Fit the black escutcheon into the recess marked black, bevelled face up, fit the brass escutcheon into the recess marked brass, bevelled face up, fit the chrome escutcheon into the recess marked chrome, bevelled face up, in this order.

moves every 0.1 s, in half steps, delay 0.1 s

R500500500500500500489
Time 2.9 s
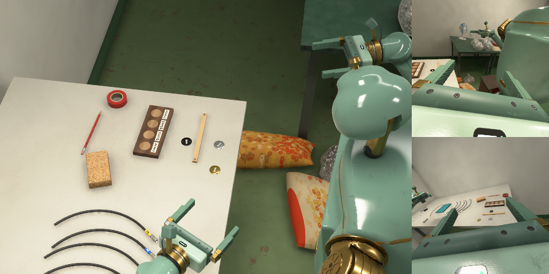C550 R571819581401507489489508599110e661851536 L504823462559508581581504441110e519847372

R495506504501500498500
R486514512500502496489
R470528524499504490500
R454546538497506485489
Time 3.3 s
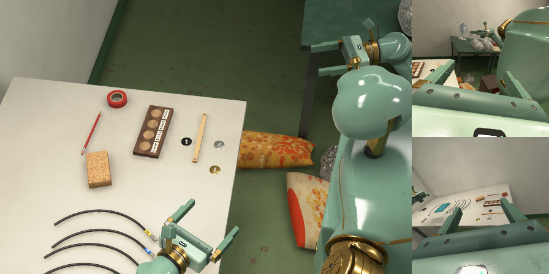C550 R569821583401509489490509599088e661851538 L504823462559508581581504441110e519847372

R439558545498508480500
R430564545500510477489
R421566539500512477500
R415564531500512477489
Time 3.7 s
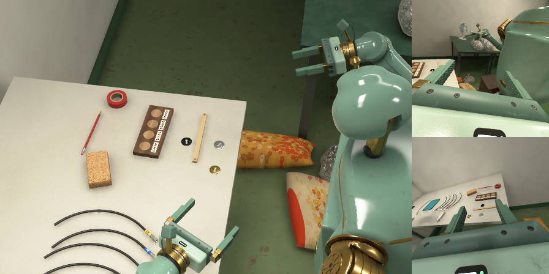C550 R556834592403523494497511599066e660848549 L504823462559508581581504441110e519847372

R410562523499510478500e460490581
R405560519499510478489e450492582
R407556508499510478500e443490580
R408554495500510477500e434492577
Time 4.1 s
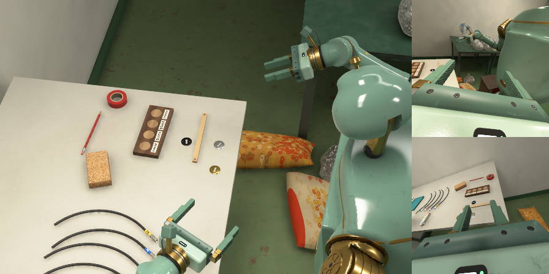C550 R537847596407538500505512599044e652846566 L504823462559508581581504441110e519847372

R409554477499512474500e422494573
R410550459498512471500e409494572
R416548446499514469500e396492566
R421546442499514469500e385494558
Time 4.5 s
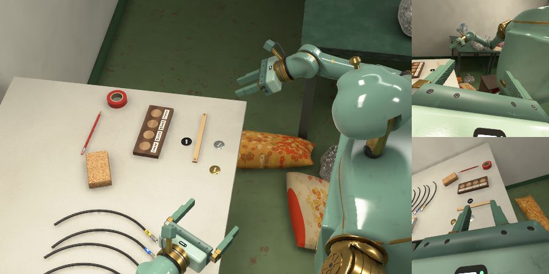C550 R518858590417555505514511598044e637845581 L504824462559508581581504441110e519847372

R432540451499514474500 L501498498
R442538464500510477500e399486533
R447534471499508478500e407454543
R451534476498508480500e407430547
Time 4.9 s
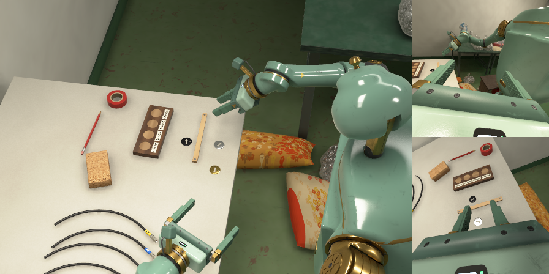C550 R502868580430571512524507597044e609841593 L504823462559508581581504441110e520847372

R449542484497510477500e404442534
R443550487497512477500e397470509
R435554485496510475500e393498486
R432558486497510473500e389514467
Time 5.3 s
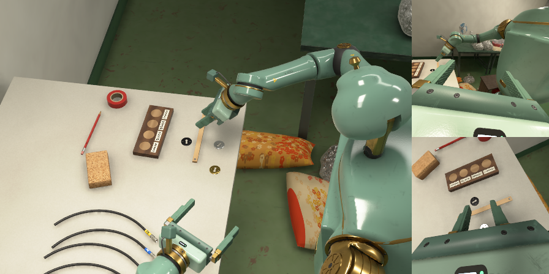C550 R492877577442580515531504595044e594833597 L504823462559508581581504441110e519847372

R441552486498510476500e405512465
R457538491498508483500e429500475
R477520496499504490500e460494486
R492508498e484496495
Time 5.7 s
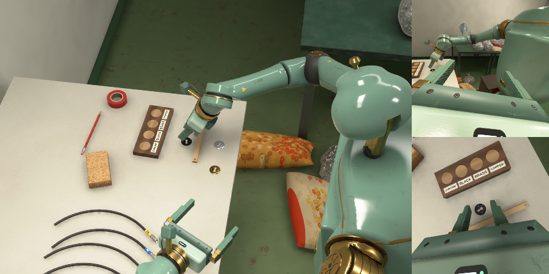C550 R481886575455588518537500593044e575835591 L503823462559508581581503441110e519847372

hold
hold
hold
hold
hold
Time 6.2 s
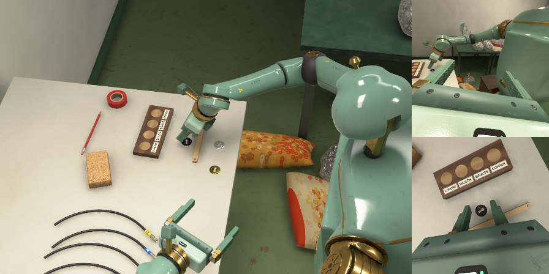C550 R480887575456588518537500593044e573835591 L504823462559508581581504441110e519847372

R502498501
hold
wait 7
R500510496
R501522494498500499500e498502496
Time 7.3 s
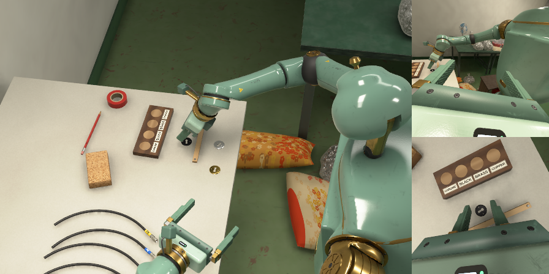C550 R480887575456588518537500593044e573834591 L504823462559508581581504441110e519847372

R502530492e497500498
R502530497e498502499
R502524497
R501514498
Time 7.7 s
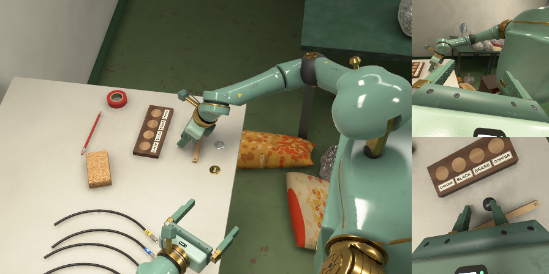C550 R481893574457589517537500593044e572835590 L504823462559508581581504441110e519847372

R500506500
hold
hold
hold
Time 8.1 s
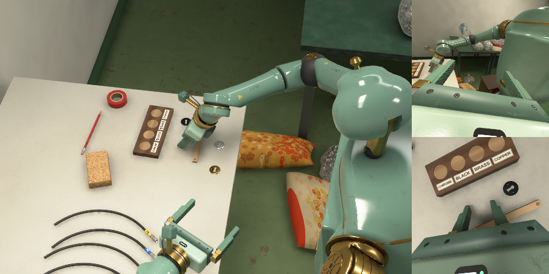C550 R480894574456588517537500593044e572836590 L504823462559508581581504441110e519847372

R501496503
R501484505498502499500
R498466515499506502500
R498456527499508502500
R498464543500508500500
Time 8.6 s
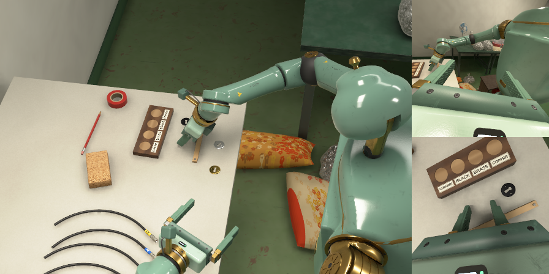C550 R480891575457588518539500592044e572834591 L504823462559508581581504441110e519847372

R496480554500508500500
R496494546
R499498530500504500500
R501498514
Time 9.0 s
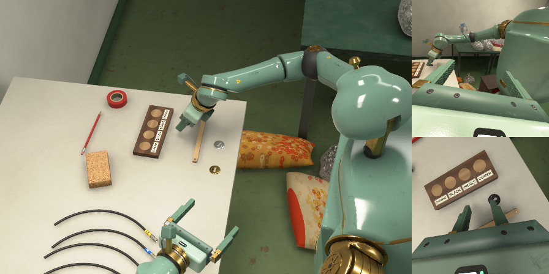C550 R479886584458588520543501590044e573831593 L504823462559508581581504441110e519847372

hold
R500500500
hold
hold
hold
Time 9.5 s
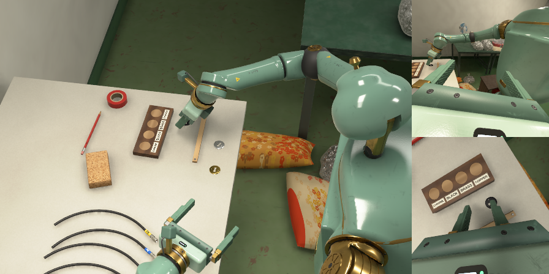C550 R479886586458588520544500590044e573831593 L504823462559508581581504441110e519847372

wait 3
R501502514498502499500
R500506528499504497500
R499508537499506497500
R500508532499506497500
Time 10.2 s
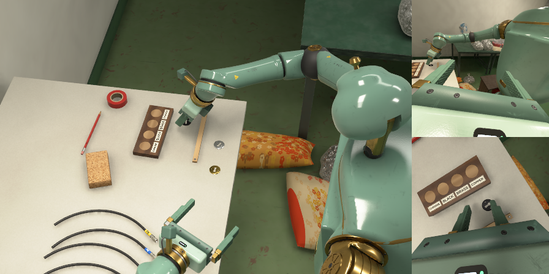C550 R479887590460589521546500589044e573831593 L504823462559508581581504441110e519847372

R501504522
hold
hold
hold
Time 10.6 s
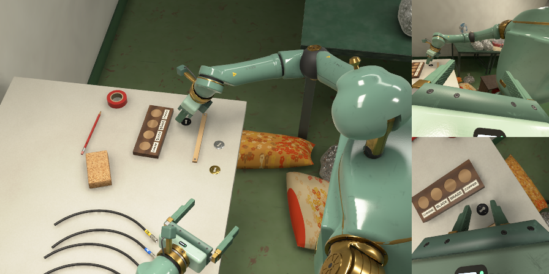C550 R479888594461590521548500588044e573831593 L504823462559508581581504441110e519847372

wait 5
R503508499
R503518499
R503526499
R503526499
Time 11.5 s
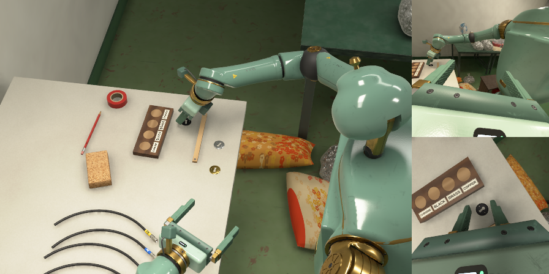C550 R479891594461590521548500588044e573832592 L504823462559508581581504441110e519847372

R502520501
R500512500
R501506498
hold
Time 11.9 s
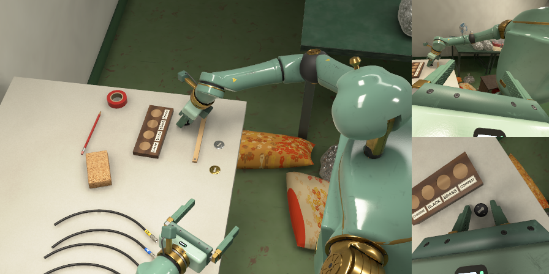C550 R480894594461589522548500588044e573833591 L504823462559508581581504441110e519847372

hold
R501506498498500499482
hold
hold
hold
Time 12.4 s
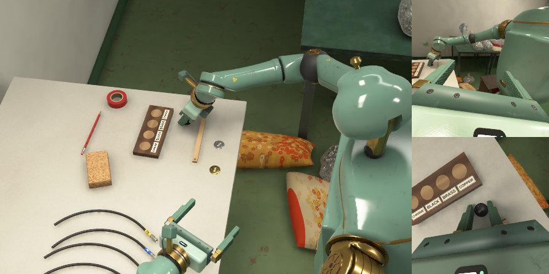C550 R480894594461589522548500588031e573833591 L504823462559508581581504441110e519847372

R499506497498500499494
hold
hold
R498492496498498499500
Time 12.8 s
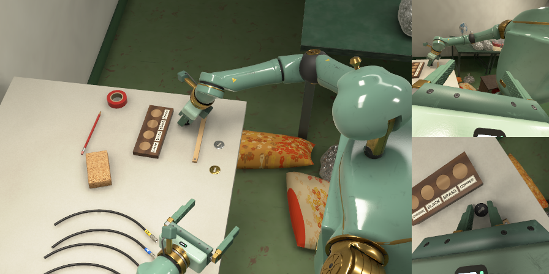C550 R480894594461590522548499588031e573833591 L504823462559508581581504441110e519847372

R495476492497496498500
R483450485497492494500
R470436473494488490500
R446450454494486487500
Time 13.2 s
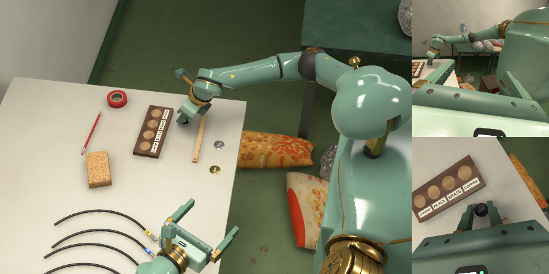C550 R478889593463591519546500589031e571831592 L504823462559508581581504441110e519847372

R429478440494486487500
R423506434495486488500e406482435
R432520442494488490500e415484431
R452522460497492494500
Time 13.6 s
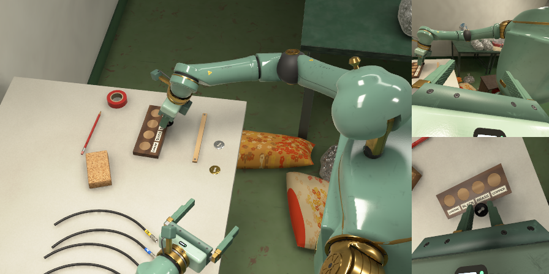C550 R465884582470595512536500593031e554826583 L504823462559508581581504441110e519847372

R470520476498496496500
R487512490
R498504496500498500500
hold
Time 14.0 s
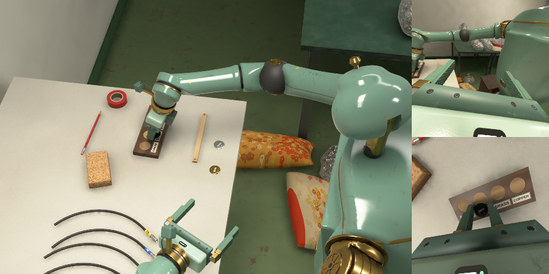C550 R457888576473596509533500595031e545826573 L504823462559508581581504441110e519847372

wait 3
R500498500
hold
hold
R491500504
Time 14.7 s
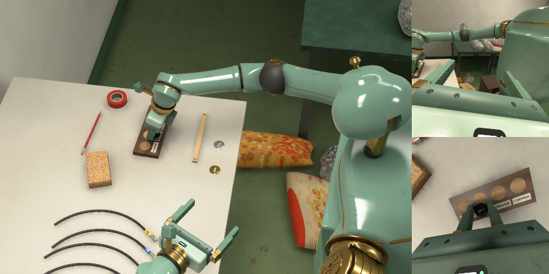C550 R457888576473596509532500595031e545826573 L504823462559508581581504441110e520847372

R482504508
R479506508
R482506508
R487506506
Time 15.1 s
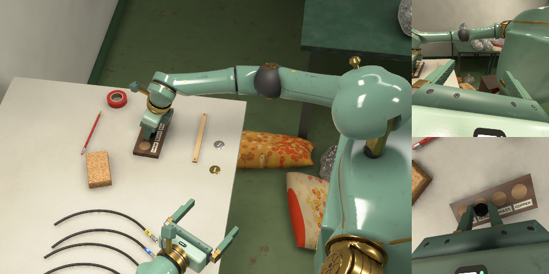C550 R454889577474596508532500595031e541825569 L504823462559508581581504441110e519847372

R494506503
hold
R497500501
hold
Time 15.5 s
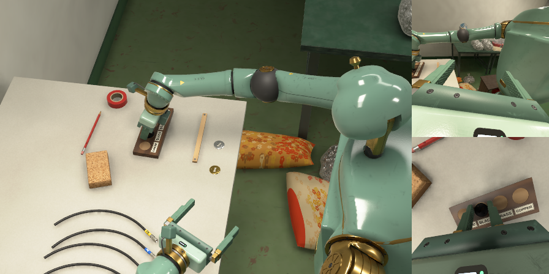C550 R452890578473596509532500595031e539824565 L504823462559508581581504441110e519847372

R497500501
R499502502
R499504502
hold
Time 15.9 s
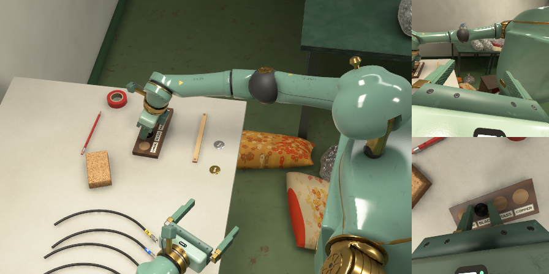C550 R452890578473596509532500595031e538824564 L504823462559508581581504441110e519847372

hold
R500504500500500500510
R500504500500500500505
hold
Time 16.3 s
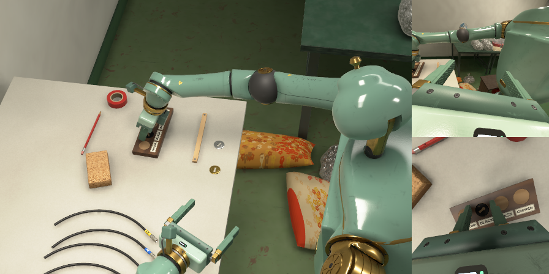C550 R452890578473596509532500595041e537824563 L504823462559508581581504441110e520847372

hold
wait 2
R504488498
R511474493500498500508
R533460480499496502500
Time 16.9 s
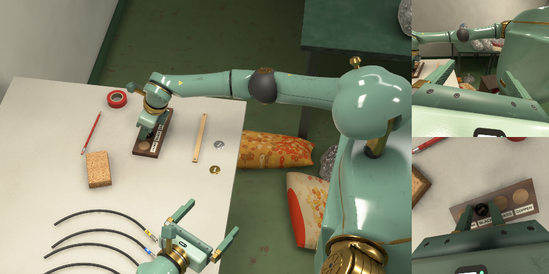C550 R452889578474596509532500595036e538824564 L504823462559508581581504441110e519847372

R558458464500494500500
R581470450498492499500
R591486440498492499500
R598496437499494497500
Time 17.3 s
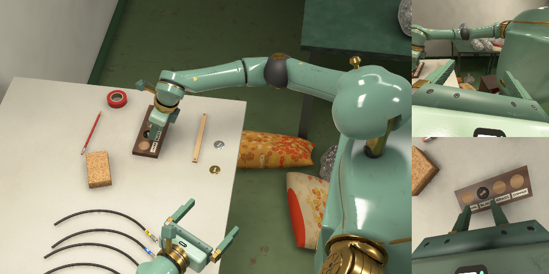C550 R462882571472596509528500596044e549824579 L504823462559508581581504441110e520847372

R598498437499494497500
R598504437499494497500
R598506437499494497500
R591516440499494497500
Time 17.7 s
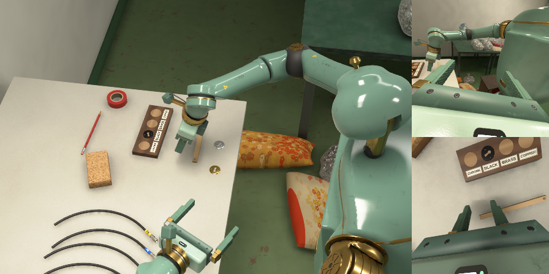C550 R482882558472596507524499597044e562825589 L504823462559508581581504441110e519847372

R583526446499492497500
R561528459
R540526475499496497500
R519516488
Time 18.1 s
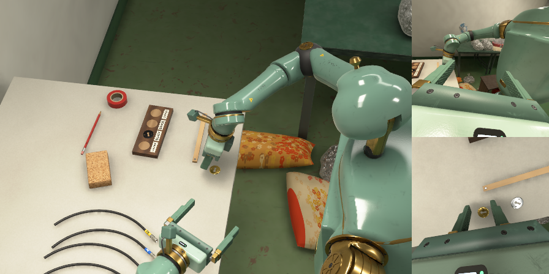C550 R498886548473596506520499598044e569828592 L504823462559508581581504441110e519847372

R508506495
hold
hold
hold
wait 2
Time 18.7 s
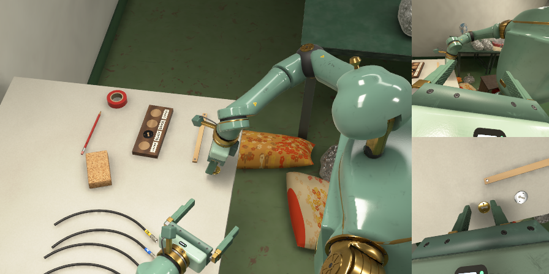C550 R501888546473596506519499598044e569829592 L504823462559508581581504441110e519847372

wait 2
R502508504
R503518506
R505526508
R504528505499500502500
R503522502
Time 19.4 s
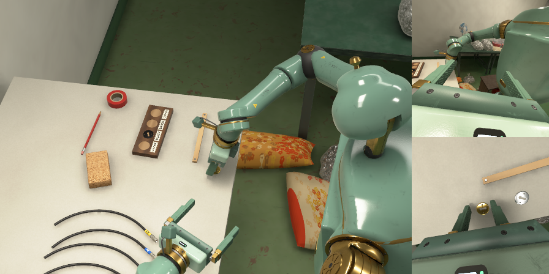C550 R501891547474596506519500598044e570830592 L504823462559508581581504441110e519847372

R502514501
hold
hold
hold
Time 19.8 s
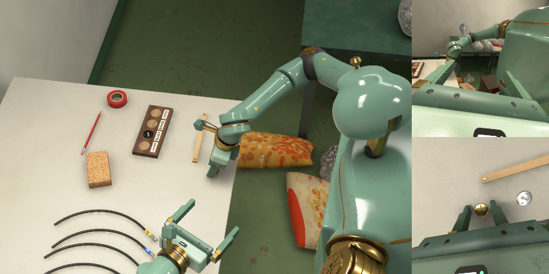C550 R501894547473596505519500598044e571831592 L504823462559508581581504441110e520847372

R500506500498500499482
hold
hold
L500500500
R501506498498500499494
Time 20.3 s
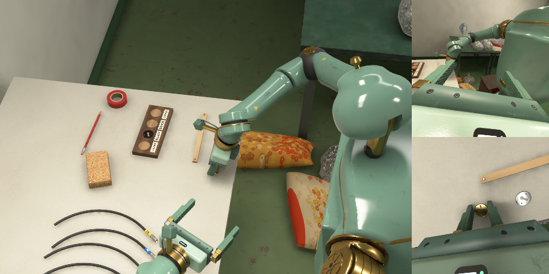C550 R501894548473596505519500598031e571831592 L504823462559508581581504441110e519847372

hold
hold
R500492500499502502500
R496478502501504503500
R486454512501510505500 L500498500
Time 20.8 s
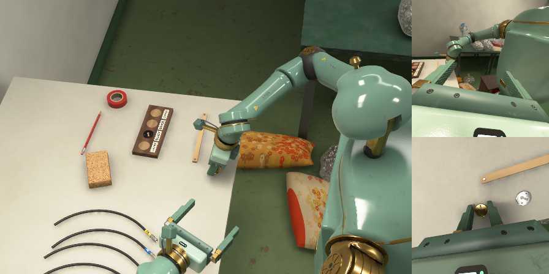C550 R501892548472596506520500598031e571831592 L504824462559508581581504441110e520847372

R474440524503514506500
R456446544502518508500
R438464559502518508500
R428482567504516509500
